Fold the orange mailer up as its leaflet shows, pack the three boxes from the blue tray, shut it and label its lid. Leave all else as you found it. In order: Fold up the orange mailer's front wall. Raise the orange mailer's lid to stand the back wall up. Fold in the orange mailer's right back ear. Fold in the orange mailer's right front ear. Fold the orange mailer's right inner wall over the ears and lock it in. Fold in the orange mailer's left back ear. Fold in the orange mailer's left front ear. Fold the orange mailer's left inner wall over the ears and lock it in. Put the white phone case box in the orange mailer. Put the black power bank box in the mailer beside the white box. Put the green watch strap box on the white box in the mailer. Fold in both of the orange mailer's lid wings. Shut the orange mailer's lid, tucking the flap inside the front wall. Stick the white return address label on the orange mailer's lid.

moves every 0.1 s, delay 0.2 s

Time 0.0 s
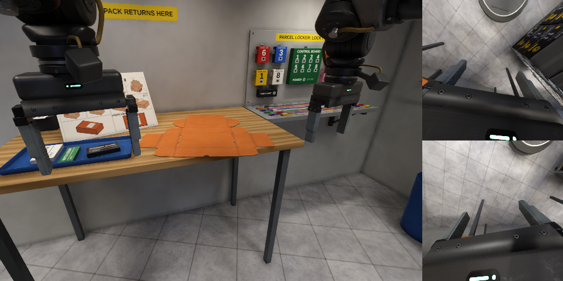C523 R569548367500600500412500453110e588484306 L454539319500600500412500453110e442476244 E472524

hold
E510509
E536530
E569557
E597580
E607590
E598582
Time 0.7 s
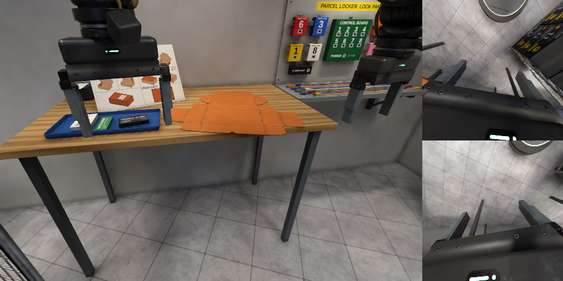C535 R600544348500600500403500475110e604480284 L476534328500600500403500475110e447471258 E486535

E570558
hold
hold
hold
hold
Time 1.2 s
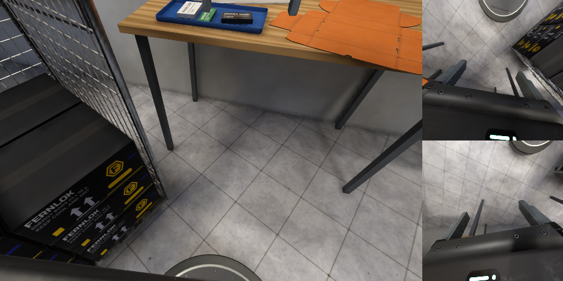C552 R636538307500600500401500511110e617474247 L513528333500600500401500511110e461465278 E507552

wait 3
R500499500 L500499500
R500496500e500496500 L500496500e500496500
R500493500e500493500 L500493500e500492500
R499489500e501489500 L499489500e500489500
R499486499e501486500 L499486500e500486500
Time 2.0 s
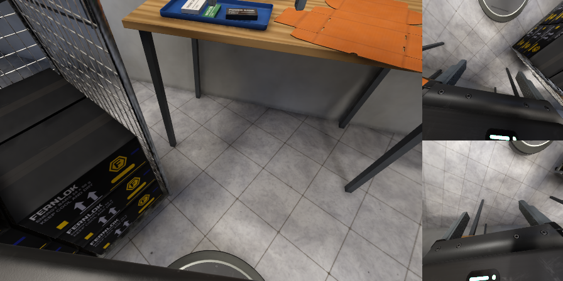C552 R636538306500600500401501512110e616473246 L514528333500600500401500512110e461465278 E507553

R500482500e501482500 L500483500e500482500
R500479500e500479500 L500480500e500479500
R500476500e499477500 L500476500e500478500
R500474500e497476501 L500473499e501478499
R500473500e496476501 L500474499e501478499
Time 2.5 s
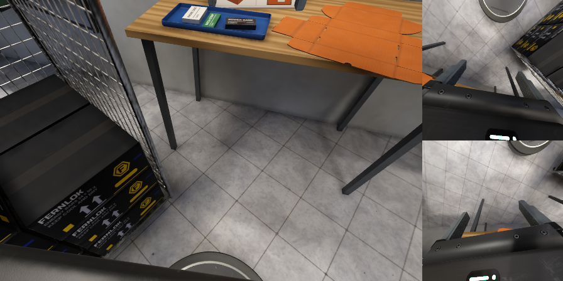C552 R636537306500600500401500512110e616473246 L514528333500600500401500512110e461465278 E507553

R499476500e498478501 L499476500e500479499
R500479500e500479500 L499478500e500479500
R500479500e500479500 L500479500e500479500
R500479500e500479500 L500479500e500479500
R500480500e501480500 L500480500e500479500
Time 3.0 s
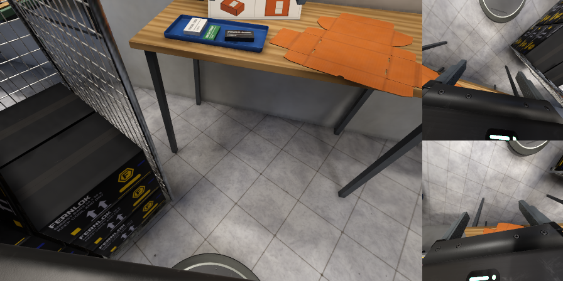C552 R636536306500600500401500512110e615473247 L514526333500600500401500512110e461465277 E507553

R500479500e500479500 L500479500e500479500
R500480500e501479499 L500480500e500479500
R499479500e500479500 L500479500e500479500
R499479500e500479500 L499479500e500479500
R500479500e501480500 L499480500e499479500
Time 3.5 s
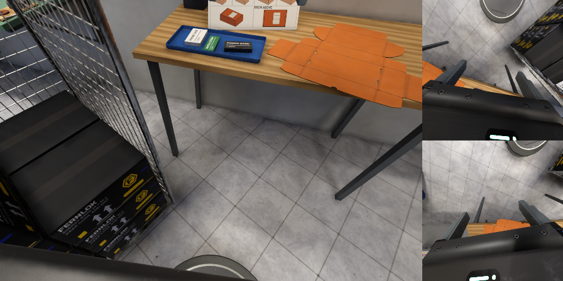C552 R636536306500600500401500512110e615473247 L514526333500600500401500512110e461465277 E507553

R500478500e500479500 L499479500e500479500
R500479500e500479500 L500478500e500479500
R500480500e500479499 L500479500e500479500
R500479499e500479500 L500479500e500479500
R500478499e500479500 L500479500e500479500
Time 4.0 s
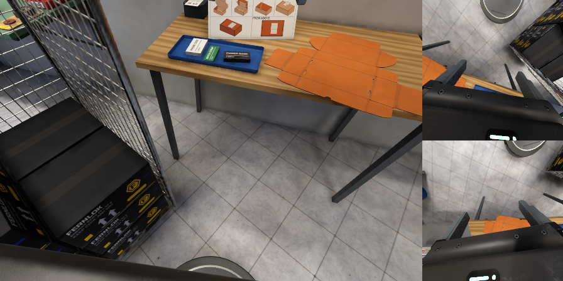C552 R636536307500600500401500512110e615473247 L514526333500600500401500512110e461465277 E507553

R499479500e500479500 L500479500e500479500
R499480500e501479500 L500480500e500479501
R500479500e500479500 L499479500e500479501
R500477500e499478500 L500478500e500479500
R500478500e500479500 L500479499e500479500
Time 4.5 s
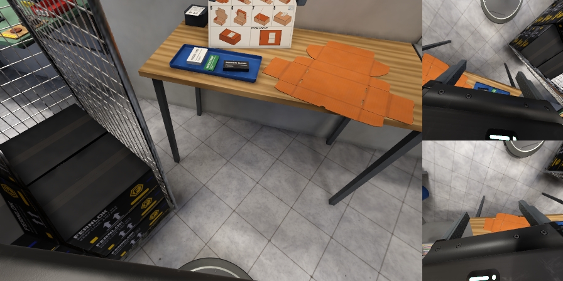C552 R636536306500600500401500512110e615474247 L514526333500600500401500512110e461466277 E507553

R500479500e500479500 L499479499e500479500
R500479500e500479500 L499479500e500479500
R499479500e500479500 L500479500e500479500
R499479500e501479500 L500479500e500479500
R500479500e500479500 L500479500e500479500
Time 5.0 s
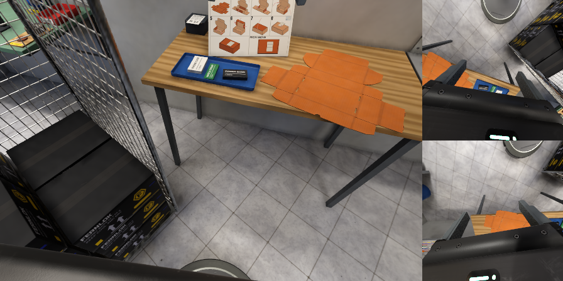C552 R636536306500600500401500512110e615474247 L514526333500600500401500512110e461466277 E507553

R500478500e500479500 L500478500e500479500
R500479500e500479500 L500479500e500479500
R500479500e500479500 L500479500e500479500
R500479500e501479500 L499480500e500479500
R499479500e500479500 L499479500e499479500
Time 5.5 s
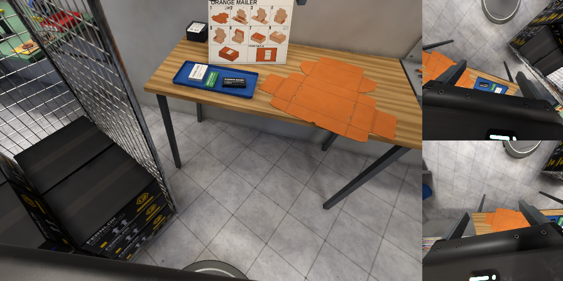C552 R636536306500600500401500512110e615473247 L514526333500600500401500512110e462465277 E507553

R499480500e501479499 L500480500e499479500
R500483499e503481498 L500482500e499479501
R500486500e505483498 L500486500e499480502
R500489500e503488499 L500490499e499486501
R500492500e500492500 L500493500e500492500
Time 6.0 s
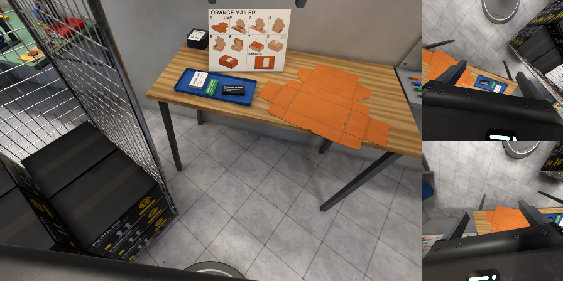C552 R636538307500600500401500512110e617474246 L514528333500600500401500512110e461466278 E507553

hold
L499498500
hold
hold
hold
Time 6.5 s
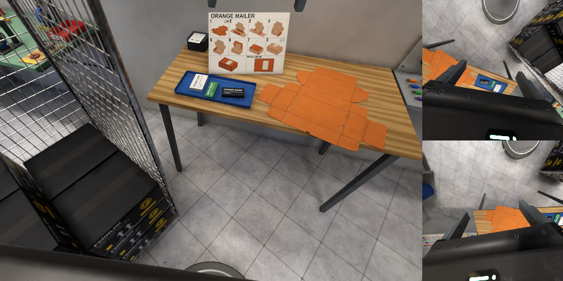C552 R636538306500600500401500512110e617473246 L514528333500600500401500512110e461465278 E507553

B500500498
B500500491
B500500478
L501500499 B500500465
R502500497 L503499498 B500500453
B500500444
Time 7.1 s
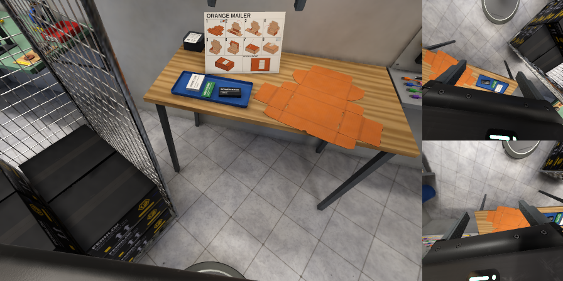C552 R636537306501600500401501512110e618473244 L514528333500600500401500512110e462465278 E507553

B500500436
L501500499 B500500430
R500499499 B500500427
B500500425
B500500426
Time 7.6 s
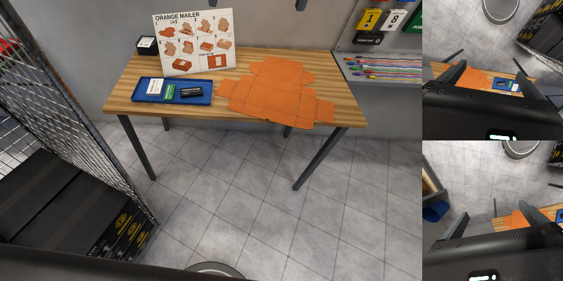C552 R637538306500600500401500512110e617473246 L514528332500600500401500512110e461465278 E507553

B500500429
B500500433
B500500440
R498499500 B500500450
B500500460
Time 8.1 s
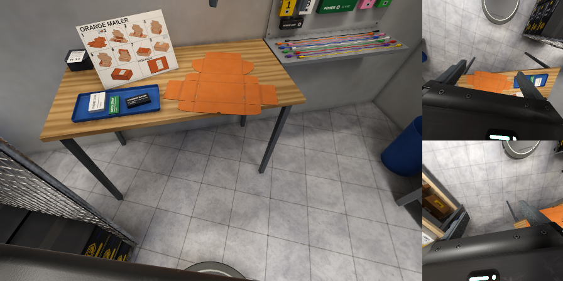C552 R637538306500600500401500512110e617473243 L514528332500600500401500512110e462465278 E507553

R497499501 L497500501 B500500472
B500500485
R498500502 L497500501 B502500496
B507500503
B516500507
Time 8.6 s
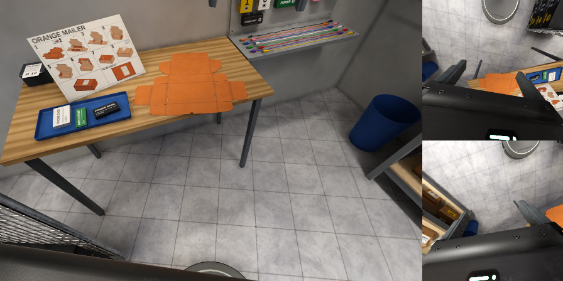C552 R636538306500600500401500512110e616473246 L514528333500600500401500512110e461465278 E507553

B525500510
B534500513
B541501516
R500501504 B549501519
B555501520
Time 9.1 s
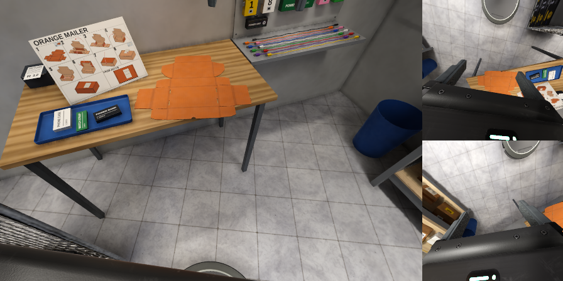C552 R636537306500600500401500512110e617474251 L514528333500600500401500512110e461465281 E507553

B560501521
R499500502 B563501523
L499500502 B566501524
B568502526
R499499501 B569502527
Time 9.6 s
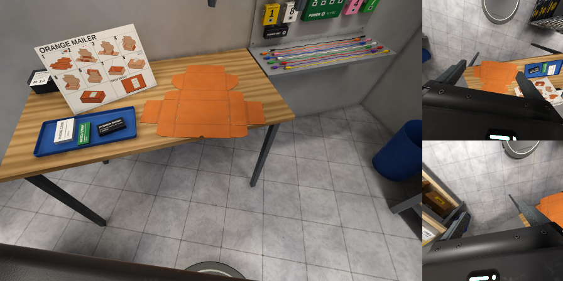C552 R636538307500600500401500512110e617473251 L514528333500600500401500512110e461465281 E507553

B568502525
B566501523
B564501523
B559501522
B554501521
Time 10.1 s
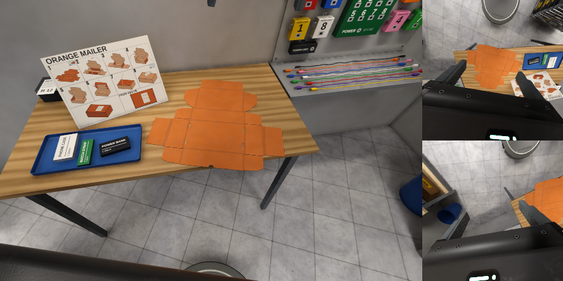C552 R636538306501600500401501512110e616473246 L514528333500600500401500512110e461465277 E507553

B548501518
R499499498 B541501515
L499499497 B533501511
B524501508
R500499495 B515500505
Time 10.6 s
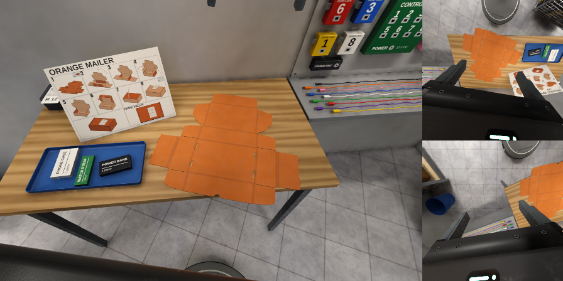C552 R636538306500600499401501512110e616473247 L513528333500600500401500512110e461465278 E507553

hold
hold
hold
hold
hold
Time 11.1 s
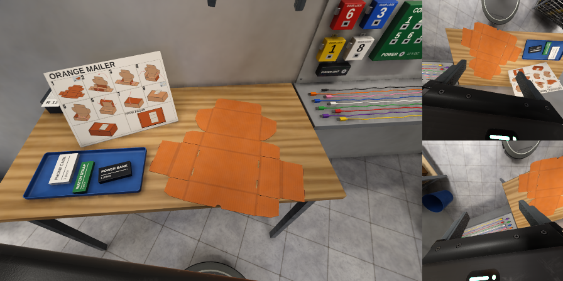C552 R636538306500600500401500512110e616473246 L514528333500600500401500512110e461465278 E507553

L500501503
hold
hold
hold
hold
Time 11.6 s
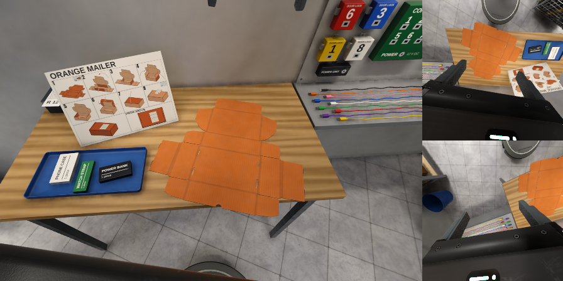C552 R636538306500600500401500512110e617473246 L514528333500600500401500512110e461465277 E507553

hold
hold
L500501501500499500500
L500503501500497500500
L500506502500494500500
